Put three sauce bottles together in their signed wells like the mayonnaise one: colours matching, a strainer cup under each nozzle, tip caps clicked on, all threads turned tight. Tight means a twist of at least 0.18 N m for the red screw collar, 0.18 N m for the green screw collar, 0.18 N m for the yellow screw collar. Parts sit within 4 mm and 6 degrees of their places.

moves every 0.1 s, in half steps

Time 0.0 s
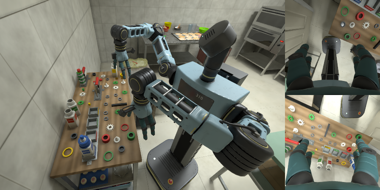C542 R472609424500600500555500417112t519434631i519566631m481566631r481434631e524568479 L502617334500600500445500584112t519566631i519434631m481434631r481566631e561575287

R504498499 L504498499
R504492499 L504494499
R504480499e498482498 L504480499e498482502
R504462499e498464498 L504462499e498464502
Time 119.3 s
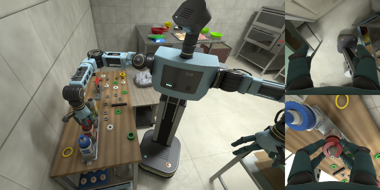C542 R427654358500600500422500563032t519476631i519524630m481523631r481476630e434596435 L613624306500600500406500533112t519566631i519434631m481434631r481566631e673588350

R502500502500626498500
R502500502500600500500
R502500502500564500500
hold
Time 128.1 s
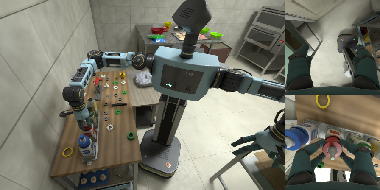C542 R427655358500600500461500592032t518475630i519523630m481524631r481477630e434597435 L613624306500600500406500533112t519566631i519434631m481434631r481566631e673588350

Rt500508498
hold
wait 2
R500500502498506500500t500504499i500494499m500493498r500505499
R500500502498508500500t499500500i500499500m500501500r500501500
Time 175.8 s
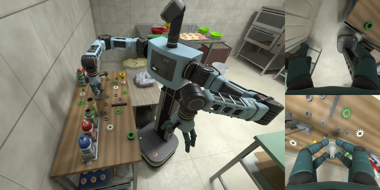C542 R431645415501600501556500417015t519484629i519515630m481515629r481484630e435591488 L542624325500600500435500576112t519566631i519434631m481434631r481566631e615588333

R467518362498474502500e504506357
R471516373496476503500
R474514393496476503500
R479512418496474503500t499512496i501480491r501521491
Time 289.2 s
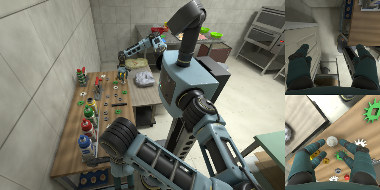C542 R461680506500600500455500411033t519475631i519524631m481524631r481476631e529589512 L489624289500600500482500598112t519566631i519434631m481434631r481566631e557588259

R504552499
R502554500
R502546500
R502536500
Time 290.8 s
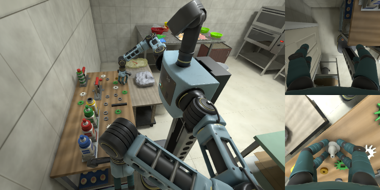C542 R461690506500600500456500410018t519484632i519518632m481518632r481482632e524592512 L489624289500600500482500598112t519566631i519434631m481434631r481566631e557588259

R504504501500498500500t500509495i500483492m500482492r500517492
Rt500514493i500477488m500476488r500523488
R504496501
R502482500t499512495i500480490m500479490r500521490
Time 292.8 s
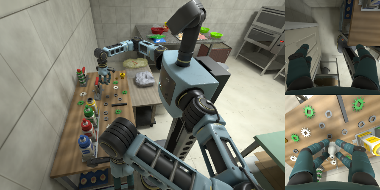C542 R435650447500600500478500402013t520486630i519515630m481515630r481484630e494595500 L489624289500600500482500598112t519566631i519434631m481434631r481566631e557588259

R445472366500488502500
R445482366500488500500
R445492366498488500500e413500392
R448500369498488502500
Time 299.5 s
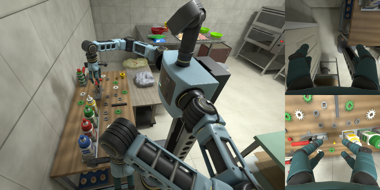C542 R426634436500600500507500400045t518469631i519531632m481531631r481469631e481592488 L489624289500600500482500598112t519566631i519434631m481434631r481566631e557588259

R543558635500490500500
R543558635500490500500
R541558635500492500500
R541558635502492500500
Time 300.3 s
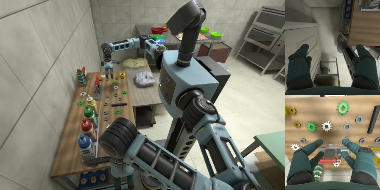C542 R439655481500600500517500401045t518469631i519531632m481531631r481469631e509593508 L489624289500600500482500598112t519566631i519434631m481434631r481566631e557588259

R541558635502490500500
R541556635500490500500
R541558635500492500500
R543558635502492500500
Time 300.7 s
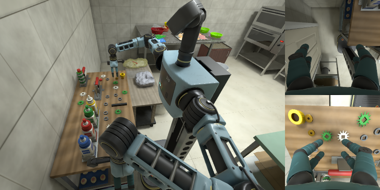C542 R445664503500600499522499403045t518469631i519531632m481531631r481469631e519592511 L489624289500600500482500598112t519566631i519434631m481434631r481566631e557588259

R542558633502492502500
R540556631502492502500
R539554627502492502500
R538550617502492500500
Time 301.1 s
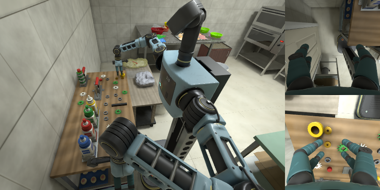C542 R451674523500600499527499404045t518469631i519531632m481531631r481469631e522591512 L489624289500600500482500598112t519566631i519434631m481434631r481566631e557588259

R532542600502490500500
R524532577
R518522554502494502500
R512512532502496502500
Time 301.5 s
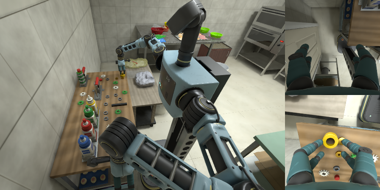C542 R455679536500600500531499405045t518469631i519531632m481531631r481469631e520592511 L489624289500600500482500598112t519566631i519434631m481434631r481566631e557588259

R507506515
hold
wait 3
R502498500
R502502500m500499500
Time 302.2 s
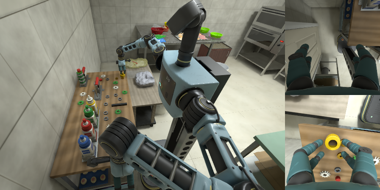C542 R456680537500600500532500405045t518469631i519531632m481531631r481469631e520592511 L489624289500600500482500598112t519566631i519434631m481434631r481566631e557588259

R504510499
R504522497
R504534497
R502538498
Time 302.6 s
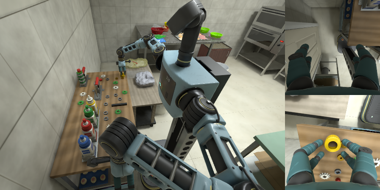C542 R456683537500600500531500405045t518469631i519531632m481530631r481469631e519593511 L489624289500600500482500598112t519566631i519434631m481434631r481566631e557588259

R502534500
R502524500
R502514500
hold
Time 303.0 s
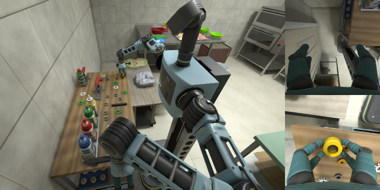C542 R456688537500600500531500405045t518469631i519531632m481530631r481469631e517595510 L489624289500600500482500598112t519566631i519434631m481434631r481566631e557588259

hold
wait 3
R502498498
R501498496
hold
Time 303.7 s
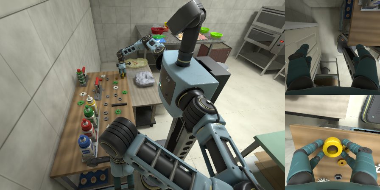C542 R456688537500600500532500405045t518469631i519531632m481530631r481469631e517595510 L489624289500600500482500598112t519566631i519434631m481434631r481566631e557588259

hold
hold
R502498500500498500500t500506500i500493500m500494500r500506500
Rt500502500i500497500m500498500r500502500
Rt500507499i500489498m500489498r500511498
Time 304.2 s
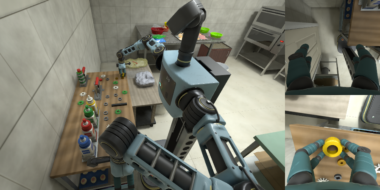C542 R456688537500600500532500405038t518473631i519527632m481527631r481472631e517595510 L489624289500600500482500598112t519566631i519434631m481434631r481566631e557588259

R504496497500498500500t500505500i500494500m500495500r500505500
R504484497500494500500i500494500m500495500r500505500
R502466498500488500500t500504499i500493498m500494499r500506499
R498436490500480500500t500510497i500483494m500484495r500516495
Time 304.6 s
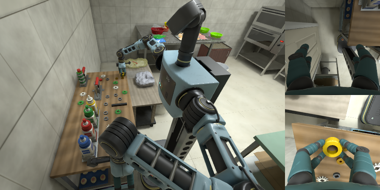C542 R456686537500600500535500406034t518475631i519525632m481525631r481475631e518594511 L489624289500600500482500598112t519566631i519434631m481434631r481566631e557588259

R496410478500472500500t500516494i500474489m500475490r500525490
R490392455500468500500i500475490r500524491e542482509 Le500498500
R483388430500464500500t500514495i500476491m500478491
R474402403500464500500
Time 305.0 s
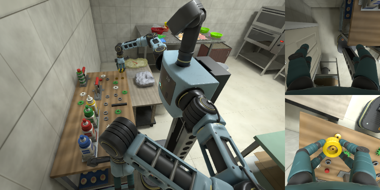C542 R454671531500600500549500413030t519477630i519523631m481523630r481476631e524591512 L489624289500600500482500598112t519566631i519434631m481434631r481566631e557588259

R469418384500462500500
R464434370500462500500
R463444362498462498500
R462450360498462498500
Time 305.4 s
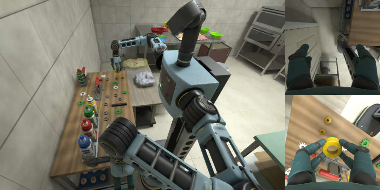C542 R447658509500600501568501427030t519477630i519523631m481523630r481476631e524590512 L489624289500600500482500598112t519566631i519434631m481434631r481566631e557588259

R462452358498462498500
R462452358498462500500
R464452358498464500500
R464452360498464500500
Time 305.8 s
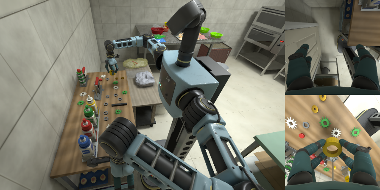C542 R441651487500600500582500442030t519477630i519523631m481523630r481476631e515592510 L489624289500600500482500598112t519566631i519434631m481434631r481566631e557588259

R462452360500464500500
R462452360500462500500
R462452360500462500500e406504454
R462456358498462500500e405498446
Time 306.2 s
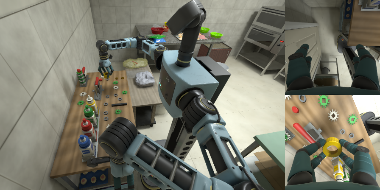C542 R434643465500600501592500460030t519477630i519523631m481523630r481476631e502594505 L489624289500600500482500598112t519566631i519434631m481434631r481566631e557588259

R462460358498464500500
R462466358498464500500
R462474357498464500500
R461482355498462500500
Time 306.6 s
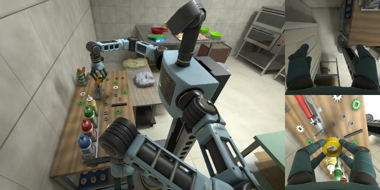C542 R428638442501600500598500480030t519477630i519523631m481523630r481476631e487593494 L489624289500600500482500598112t519566631i519434631m481434631r481566631e557588259

R461490355498462500500
R464496358500462502500
R465500366500464502500e436496394
R470502381498464502500e450494403
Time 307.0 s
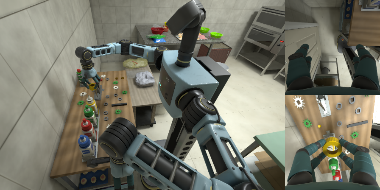C542 R422638419501600501600499500030t519477630i519523631m481523630r481476631e474594477 L489624289500600500482500598112t519566631i519434631m481434631r481566631e557588259

R474502403498464502500
R482502432498468502500
R488500457498476502500
R494500479498484502500
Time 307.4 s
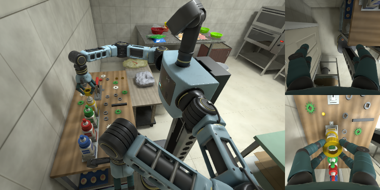C542 R418638408500600500599500517030t519477630i519523631m481523630r481476631e469593466 L489624288500600500482500598112t519566631i519434631m481434631r481566631e557588259

R498500490
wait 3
R502498502
hold
R503498504
R503498506
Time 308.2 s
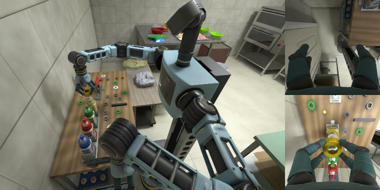C542 R418638407500600500598500520030t519477630i519523631m481523630r481476631e468593464 L489624289500600500482500598112t519566631i519434631m481434631r481566631e557588259

hold
hold
hold
R503500504
R501502506t499513496i501476491m501478492r501524491
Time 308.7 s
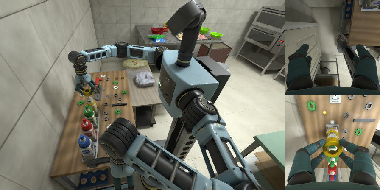C542 R418638407500600500598500519030t519477630i519523631m481523630r481476631e468593465 L489624289500600500482500598112t519566631i519434631m481434631r481566631e557588259

R501508506
R501514504
R503522504
R502528502
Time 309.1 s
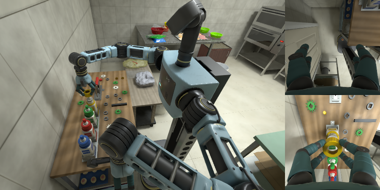C542 R418640408500600500598500520030t519476630i519523631m481523630r481476631e469594465 L489624289500600500482500598112t519566631i519434631m481434631r481566631e557588259

R503534504
R502536502
R502532502500500500500
R502526502
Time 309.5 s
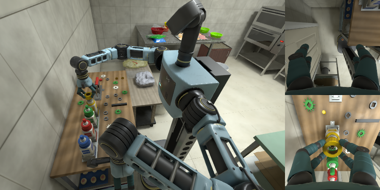C542 R418646408500600500598500519030t519476630i519523631m481523630r481476631e469596465 L489624289500600500482500598112t519566631i519434631m481434631r481566631e557588259

R502522502
R502520502
R502518502
R502518502
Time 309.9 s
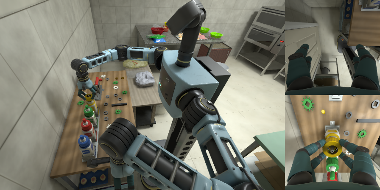C542 R418649408500600500598500520030t519476630i519523631m481523630r481476631e469598465 L489624289500600500482500598112t519566631i519434631m481434631r481566631e557588259

R503516504
R503514504
R502512502
R502510502i501476491m501478492r501524491
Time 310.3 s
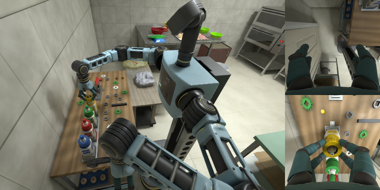C542 R418652408500600500598500520030t519476630i519523631m481523630r481476630e469599465 L489624289500600500482500598112t519566631i519434631m481434631r481566631e557588259

Ri501476491m501478492r501524491
Ri501476490m501478491r501523491
R500508502i501476490m501478491r501523491
Ri501476490m501478491r501523491
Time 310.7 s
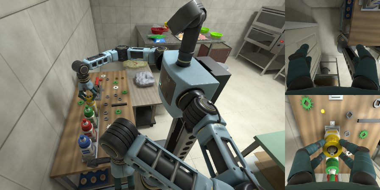C542 R418652408500600500598500519030t519476630i519523631m481523630r481477630e469599465 L489624289500600500482500598112t519566631i519434631m481434631r481566631e557588259

Ri501476491m501478492r501523491
Ri501476491m501478492r501523491
Ri501476491m501478492r501523492
Ri501476491m501478492r501523492
R502504502i501476491m501478492r501523492
R502500502i501476491m501478492r501523492
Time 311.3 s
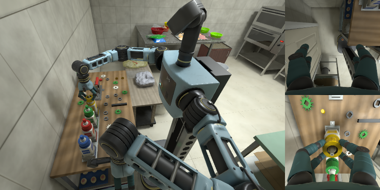C542 R418652408500600500598500520030t519476630i519523631m481523630r481477630e469599465 L489624289500600500482500598112t519566631i519434631m481434631r481566631e557588259

R502492502i501476491m501478492r501523492
R502484502i501476491m501478492r501523492
R502474502i501476491m501478492r501523491
R502468502i501476491m501478492r501524491
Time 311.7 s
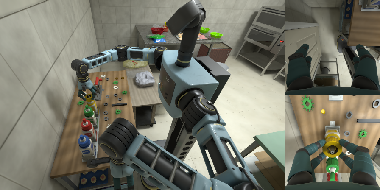C542 R418649408500600500598500519030t519476630i519523631m481523630r481476630e469598465 L489624289500600500482500598112t519566631i519434631m481434631r481566631e557588259

R503470504i501476491m501478492r501524491
R502476502i501476491m501478492r501524491
R502482502i501476491m501478492r501524491
Ri501476491m501478492r501524491
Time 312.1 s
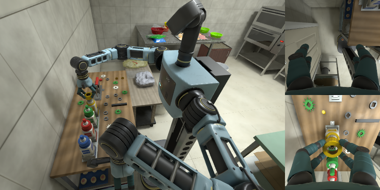C542 R418646408500600500598500519030t519476630i519523631m481523630r481476630e469597465 L489624289500600500482500598112t519566631i519434631m481434631r481566631e557588259

Ri501476491m501478492r501524491
Ri501476491m501478492r501524491
Ri501476490m501478491r501524491
Ri501476490m501478491r501524491
Ri501476491m501478492r501524491
Ri501476491m501478492r501524491
Ri501476491m501478492r501524491
R500502502i501476491m501478492r501524491
R500508502i501476490m501478491r501524491
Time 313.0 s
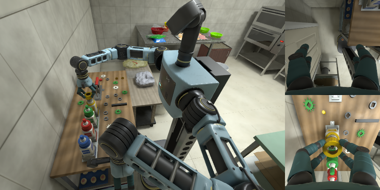C542 R418645408500600500598500519030t519476630i519523631m481523630r481476630e469596465 L489624289500600500482500598112t519566631i519434631m481434631r481566631e557588259

R500512502i501476490m501478491r501524491
R500514502i501476491m501478492r501524491e497500494
R502516502i501476491m501478492r501524491e500500498
R502516502i501476491m501478492r501524491
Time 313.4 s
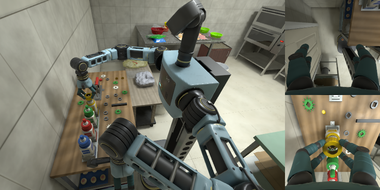C542 R418647408500600500598500520030t519476630i519523631m481523630r481476630e469597465 L489624289500600500482500598112t519566631i519434631m481434631r481566631e557588259

R502516502i501476490m501478491r501524491
R502516502i501476490m501478491r501524491
R502516502i501476491m501478492r501524491
R502516502i501476491m501478492r501524491
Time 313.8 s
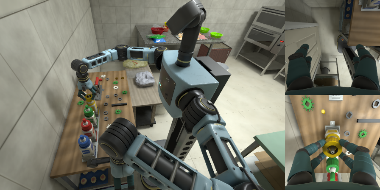C542 R418650408500600500598500520030t519476630i519523631m481523630r481476630e469598465 L489624289500600500482500598112t519566631i519434631m481434631r481566631e557588259

R502514502i501476491m501478492r501524491
R502510502i501476491m501478492r501524491
R502508502i501476490m502478492r501524491
Ri502476491m502478492r501523492
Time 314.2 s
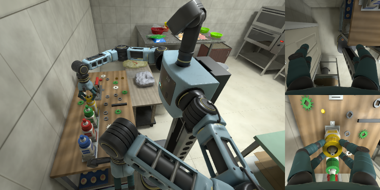C542 R418652408500600500598500519030t519476630i519523631m481523630r481476630e469598465 L489624289500600500482500598112t519566631i519434631m481434631r481566631e557588259

Ri502476491m502478492r502523492
Ri502476490m502478492r502523491
Ri502476490m502478492r502523491
Ri502476490m502478492r502523491
Ri502476490m502478492r502523491
R502506502502500500500i502476491m502478492r502523492
Ri502476490m502478492r502523491
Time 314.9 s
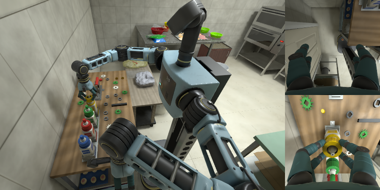C542 R418652408500600500598500519030t519476630i519523631m481522630r481476630e469598465 L489624289500600500482500598112t519566631i519434631m481434631r481566631e557588259

Ri502476490m502478492r502523491
R503504504i502476490m502478492r502523491
R503500504i502476490m502478492r502523491
R503492504i502476490m502478492r502523491
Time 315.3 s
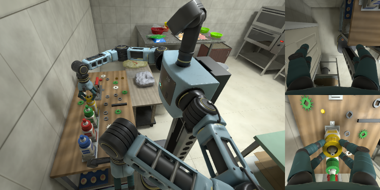C542 R418652408500600500598500519030t519476630i519523631m481522630r481476630e469598465 L489624289500600500482500598112t519566631i519434631m481434631r481566631e557588259

R502482502i502476490m502478492r502523491
R502474502500500500500i502476491m502478492r502523492
R502468502i502476491m502478492r502523492
R502470502i502476491m502478492r502523492
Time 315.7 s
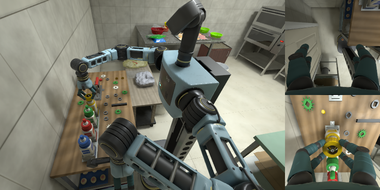C542 R418648408500600500598500519030t519476630i519523631m481522630r481476630e469597465 L489624289500600500482500598112t519566631i519434631m481434631r481566631e557588259

R502476502i502476490m502478492r502524491
R502482502i502476490m502478492r502524491
Ri502476490m502478492r502524491
R502494502i502476490m502478492r502524491
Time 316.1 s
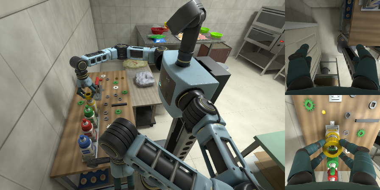C542 R418645408500600500598500519030t519476630i519523631m481522630r481476630e469596465 L489624289500600500482500598112t519566631i519434631m481434631r481566631e557588259

Ri502476490m502478492r502524491
Ri502476490m502478492r502524491
Ri502476490m502478492r502524491
Ri502476490m502478492r502524491
Ri502476490m502478492r502524491
Ri502476490m502478492r502524491
R503504504i502476490m502478492r502524491
R503510504i502476490m502478492r502524491
R503514506i502476490m502478492r502524491
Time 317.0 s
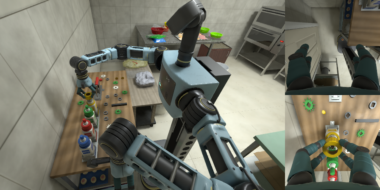C542 R418646408500600500598500519030t519476630i519523631m481522630r481476630e469596465 L489624289500600500482500598112t519566631i519434631m481434631r481566631e557588259

R503514504i502476490m502478492r502524491
R503516504i502476490m502478492r502524491
R502516502i502476490m502478492r502524491
R502518502i502476490m502478492r502524491
